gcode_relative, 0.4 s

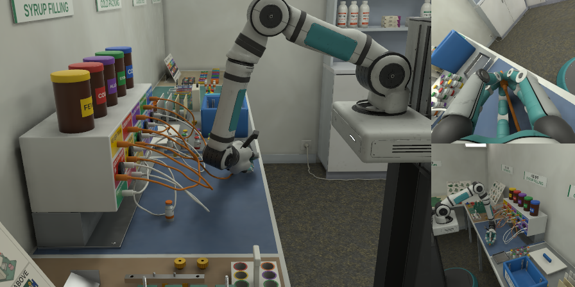R 418 -182 843, -39 -84 -37, 15 34 -93, 11, tips 0 -12 146, 12 -4 146, 9 11 147, -9 12 147, -12 -4 147. Base. Camera 496 1192 1375, 2 -94 -33, -100 -2 -2

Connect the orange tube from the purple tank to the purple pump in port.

G91 G1 X-0.6 Y0.3 Z8.9 A0.0 B0.0 C0.0 S19.7
M100 (thumb) 0.0 14.0 -11.2
M100 (index) -18.3 6.3 -18.0
M100 (middle) -11.0 -14.3 -18.1
M100 (ring) 10.6 -14.5 -15.9
M100 (little) 17.9 5.9 -18.5
